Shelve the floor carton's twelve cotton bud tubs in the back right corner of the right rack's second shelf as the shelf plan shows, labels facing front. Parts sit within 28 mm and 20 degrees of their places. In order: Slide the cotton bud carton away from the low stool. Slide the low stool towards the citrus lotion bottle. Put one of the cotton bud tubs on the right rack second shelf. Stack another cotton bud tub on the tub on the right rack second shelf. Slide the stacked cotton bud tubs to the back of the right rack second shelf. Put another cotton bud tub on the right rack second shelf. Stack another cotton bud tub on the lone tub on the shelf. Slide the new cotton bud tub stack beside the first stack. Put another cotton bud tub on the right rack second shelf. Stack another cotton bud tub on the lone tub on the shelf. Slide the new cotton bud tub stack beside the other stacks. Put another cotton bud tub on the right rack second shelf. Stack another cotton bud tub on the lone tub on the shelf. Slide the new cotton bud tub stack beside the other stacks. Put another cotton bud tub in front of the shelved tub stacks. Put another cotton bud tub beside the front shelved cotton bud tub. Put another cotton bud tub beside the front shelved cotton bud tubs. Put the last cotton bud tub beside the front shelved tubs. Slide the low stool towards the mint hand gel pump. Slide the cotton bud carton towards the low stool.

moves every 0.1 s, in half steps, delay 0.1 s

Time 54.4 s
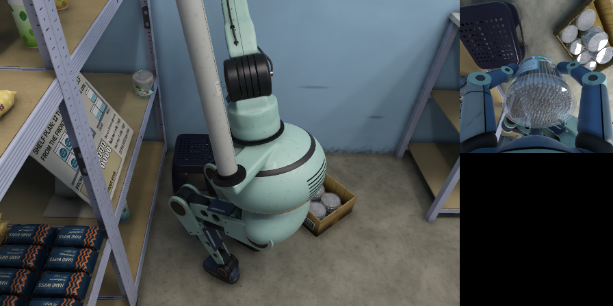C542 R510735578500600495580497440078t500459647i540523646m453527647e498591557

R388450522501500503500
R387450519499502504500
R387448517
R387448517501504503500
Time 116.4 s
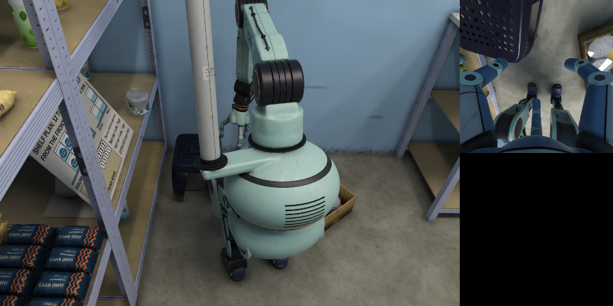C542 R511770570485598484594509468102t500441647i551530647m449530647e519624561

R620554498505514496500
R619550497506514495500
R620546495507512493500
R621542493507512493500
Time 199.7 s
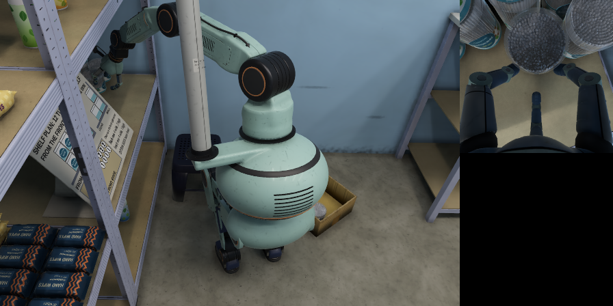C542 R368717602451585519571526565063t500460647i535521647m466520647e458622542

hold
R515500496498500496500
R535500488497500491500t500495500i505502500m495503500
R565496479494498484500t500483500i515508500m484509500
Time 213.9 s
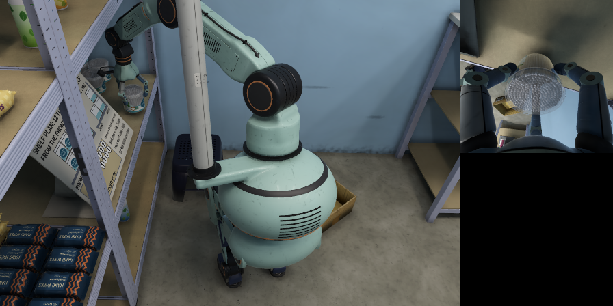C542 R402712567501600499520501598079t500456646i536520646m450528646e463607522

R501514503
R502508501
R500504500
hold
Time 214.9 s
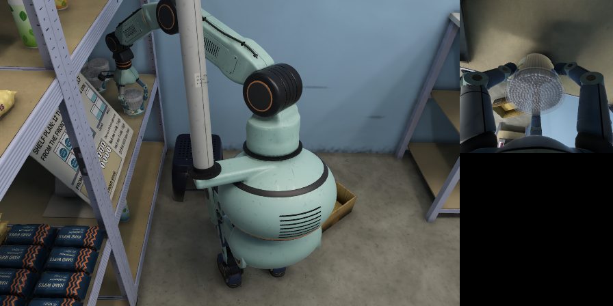C542 R402717568500600500520500598080t500456646i537520646m449528647e462611523

Rt500487500i513508500m493504500
Ri513508500m493505500
Rt500492500i509506500m498502500
Rt500498500m504499500
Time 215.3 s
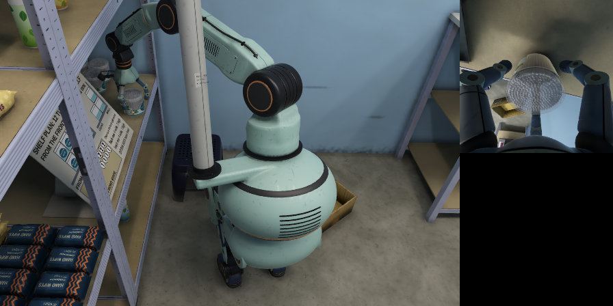C542 R402716568500600500520500598100t500445646i546526647m443532647e462610523

R504500501t500498500i502502500
R513500502m505497499
R515492503m504498499
R509478501m502499500
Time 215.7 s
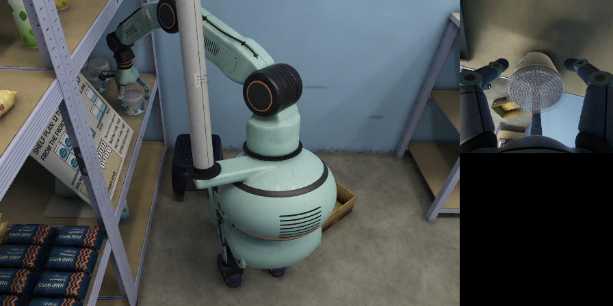C542 R403716568500600500520500598103t500442646i550529646m447531647e463609523

R500462500500502500500
R498446499501504503500
R504444498501510506500
R515452496502518508500
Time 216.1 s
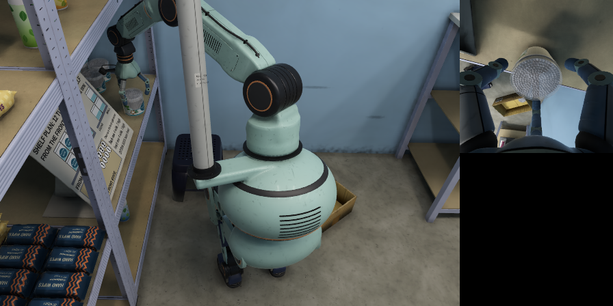C542 R404709568499600500522500598102t500441646i551530646m448530647e465603522

R526470494501524513500t500511500i489494500m510494500
R538488490501530516500
R548498487501534516500t500510500i489494500m510494500
R552502485499536516500t500505500i491494500m510494500
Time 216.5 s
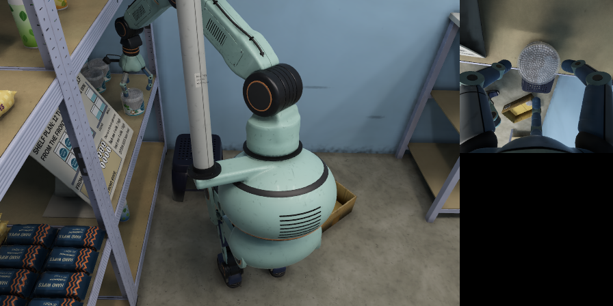C542 R409702567490599503539501592086t500449646i544526646m455526647e472590521

R548508487495536514500t500506500i496497500m504498500
R541518490496534509500t500504500i496497500m504498500
R527528492495530507500t500504500m503498500
R515536496495524504500t500501500m502499500
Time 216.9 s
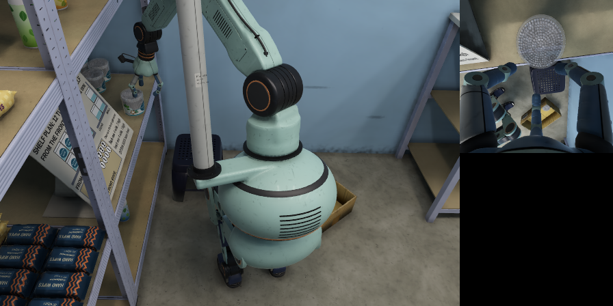C542 R419704564481598506562507578071t500456646i537521646m462522647e479582520

R506540499497516501500t500505500i493496499m508495499
R500538500499508502500t500502500i497498499m503498499
R500532500t500508499i491495498m510494498
R500524500500502500500t500500501i503502500m498502500
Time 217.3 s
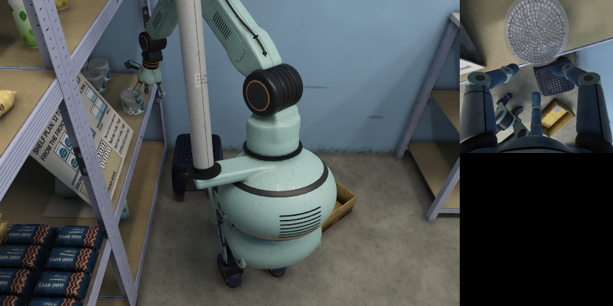C542 R421712563480598506571511569060t500460646i532518646m468518646e478585523

R494516501t500499500i504502501
R486506503
R477500506t500499500
R467500509
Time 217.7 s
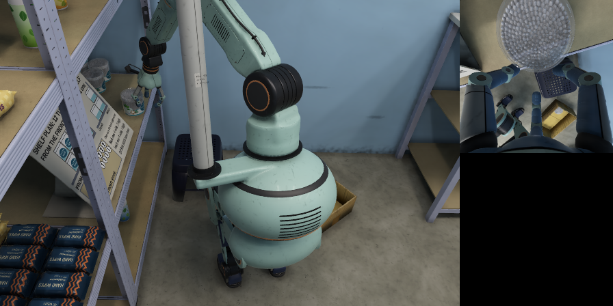C542 R420715564480598506572511568062t500460646i534519646m467520646e476588523

R455500513501500503500
R441500518501500506500
R428502521503500509500
R415502524505500513500
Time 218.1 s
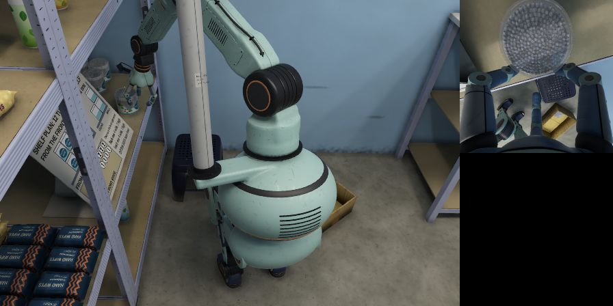C542 R410715567478597506572512568063t500460647i534520646m466520646e472594524

R411502526506500516500
R411504526506500519500
R410504525507500522500
R410504525507498525500
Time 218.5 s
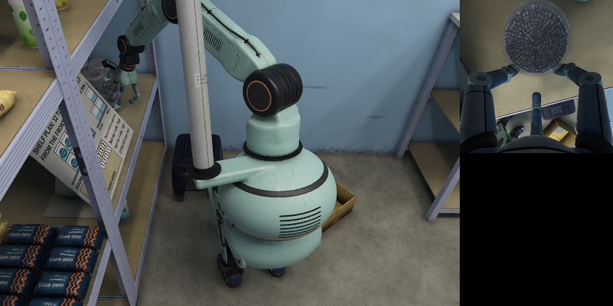C542 R390716572468594510570517569063t500460647i534520646m466520646e466605524

R420504525506500523500
R435504521505500521500
R451504515506500516500
R469502510505500511500
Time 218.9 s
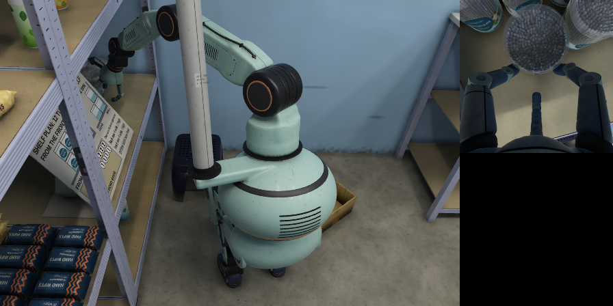C542 R373717578454588513567525570063t500460647i535520646m466520646e461618524

R482500505503500507500
hold
hold
hold
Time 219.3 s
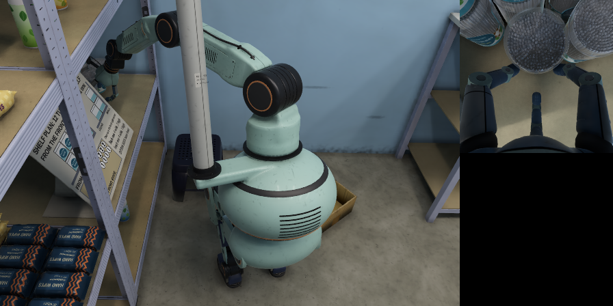C542 R368717579449585515566526571063t500460647i535520646m466520646e460621523

R515500496498500496500
R536498491497500491500t500494500i505503500m494503500
R565496484495500482500t500482500i515509500m484509500
R591494478494500477500t500475500i524514500m476514500
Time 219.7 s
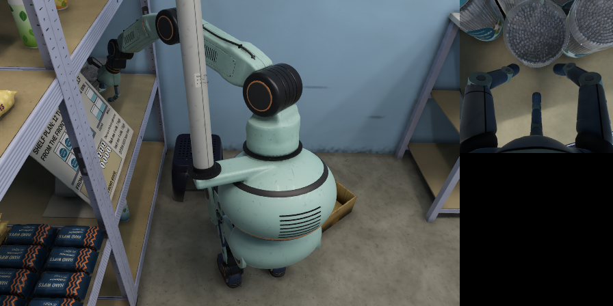C542 R372717578452587514566525570065t500459647i535520646m465521646e461618524

R609488473493500475500t500479500m480511500
R617486471493502475500t500487500
R624490471493502475500
R624498476490502479500
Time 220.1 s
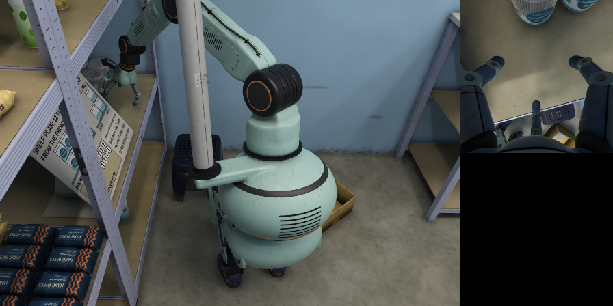C542 R394715572467594510570517569117t500434647i558533647m442533647e468601524

R622518489488506482500
R620538502489510485500
R612556517488514489500
R608568526487518494500
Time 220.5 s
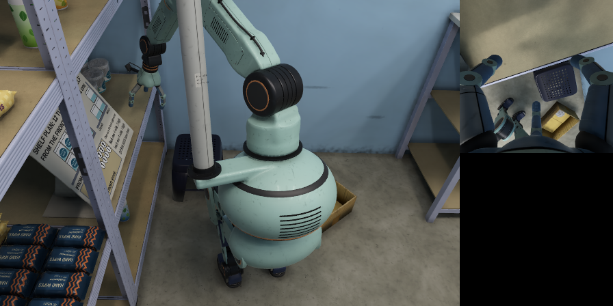C542 R421718569479598505575513565120t500432647i559534647m441534646e477592527

R602574529489520495500
R600576528492518494500
R601578523492518494500
R601576519492518494500
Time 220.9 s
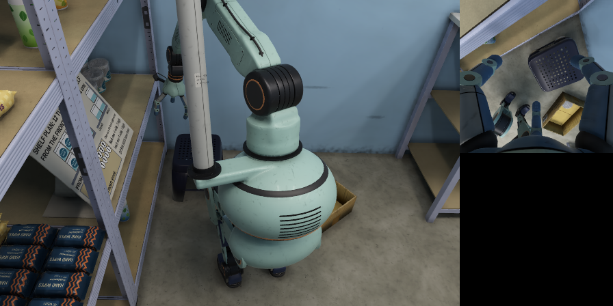C542 R444734574483599499584515552120t500432647i559534647m441534646e484600536

R603574513493516495500
R604574508493516495500
R603572505495518494500
R606570505495518494500
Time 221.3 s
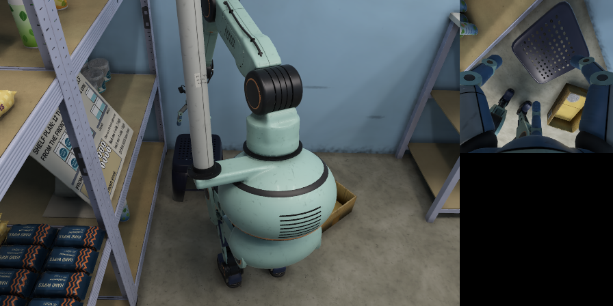C542 R467751577486599495590515540120t500432647i559534647m441534646e493611544

R606568505496518495500
R608568506499520494500
R611566508501520496500
R612564509502520497500
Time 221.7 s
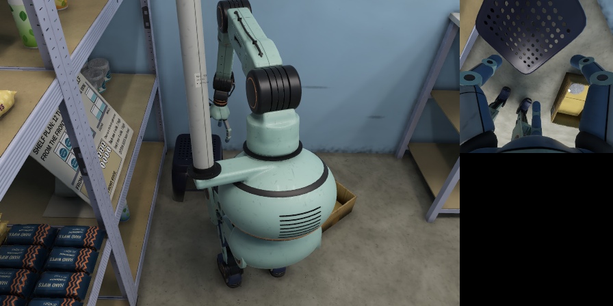C542 R491766578489599493596513526120t500432647i559534647m441534646e505623551

R612560509503522495500
R611558508505522493500
R612556507505522493500
R615554506506522495500
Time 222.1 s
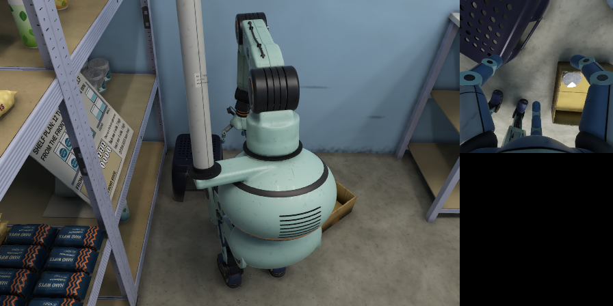C542 R515780580491600497599509510120t500431647i559534647m441534646e519635554

R613554502507522493500
R613558498506522492500
R609564493506522492500
R604570487506520492500
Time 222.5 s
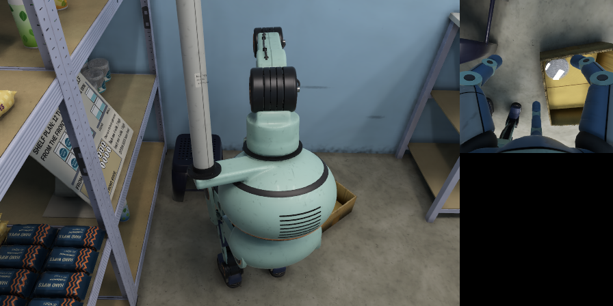C542 R540792580495600501600505493120t500431647i559534647m441534646e535647553

R586576484505516493500
R565576487505512496500
R538564490502508497500
R513544495
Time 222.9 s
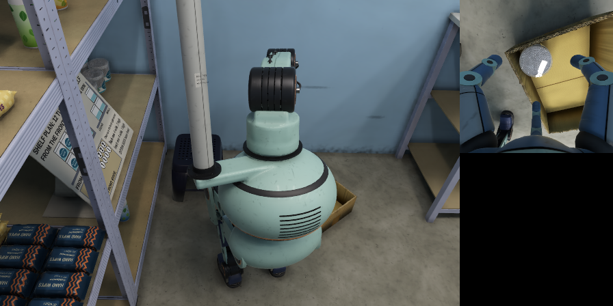C542 R560809577500600504598501480120t500431647i559534647m441534646e546664548

R501522498
hold
hold
hold
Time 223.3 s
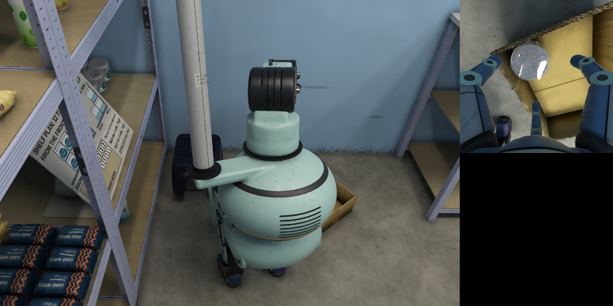C542 R562815576501600505598500479120t500431647i559534647m441534646e547671545

hold
hold
R499502502
hold
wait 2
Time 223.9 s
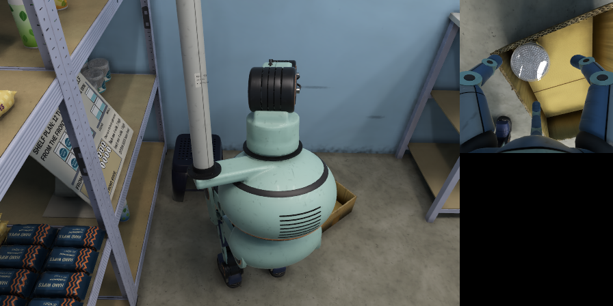C542 R562815576501600505598500479120t500431647i559534647m441534646e547671545

R503506499
R507516497
R507524497
R507530497501500498500
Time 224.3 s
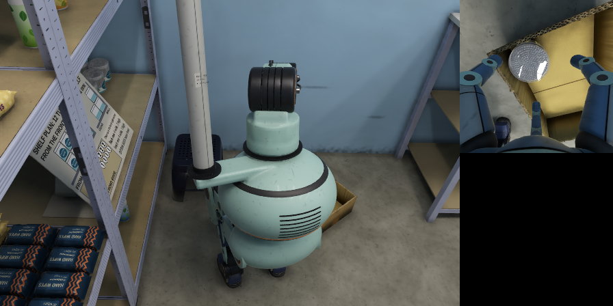C542 R563817576501600505598500479120t500431647i559534647m441534646e547673544

R504528498
R500522500
R493516503
R491512503502500501500
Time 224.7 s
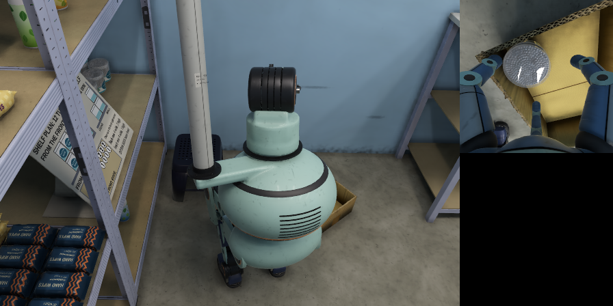C542 R563823576501600505598500479120t500431647i559534647m441534646e548680540

R493512503
R496512502t500499499
R499518502t500498499
R500522500
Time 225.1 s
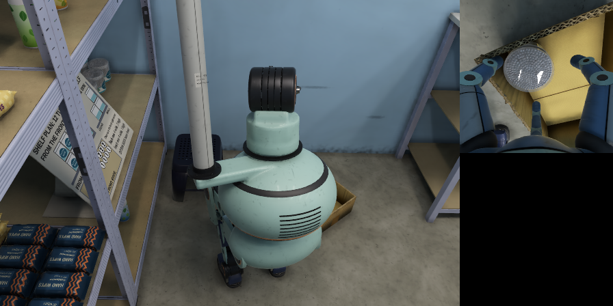C542 R562825576501600505598500479119t500433647i559534647m441534646e547684538

R499524502
R499524502
R500520500
R501514498t500498500
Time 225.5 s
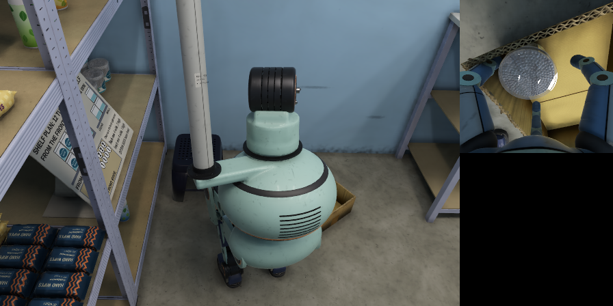C542 R562831576501600505598500479120t500432646i559534647m441534646e546692533

hold
Rt500499500
Rt500501500
hold
Rt500507500i495497500m506497500
Rt500512500i489494500m511494500
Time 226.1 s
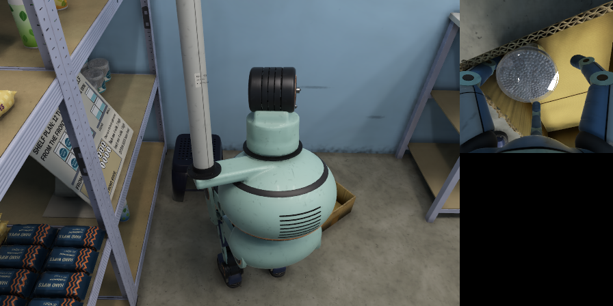C542 R562832576501600505598500479121t500431647i559534647m441534646e546695530

Rt500509500i489494500m511494500
Rt500495500i489494500m511494500
Ri489494500m511494500
Rt500493500i489494500m511494500
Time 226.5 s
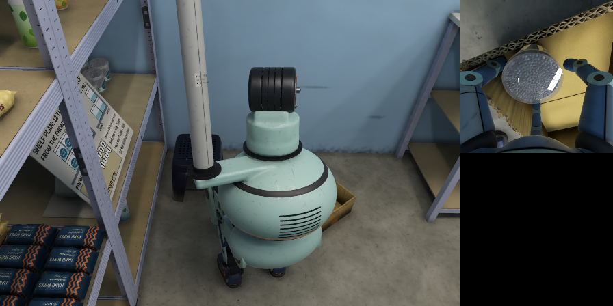C542 R562832576501600505598500479098t500439647i548528646m452528646e546695530

Ri490494500m510494500
Rt500510500i496498500m503498500
Rt500515501i493496499m507496499
Rt500519500i488493497m512493497
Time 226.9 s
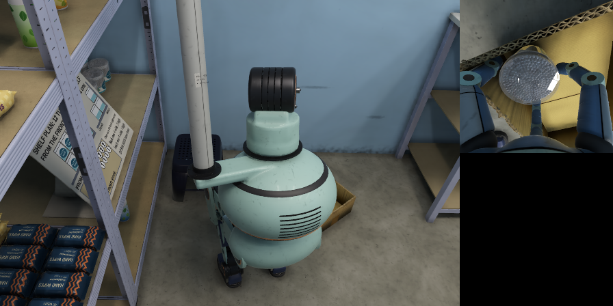C542 R562832576501600505598500479085t500434647i538522647m463521646e546695530

Ri486491496m514492496
Rt500518499i481487495m518488495
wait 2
Ri483488495
R500492500
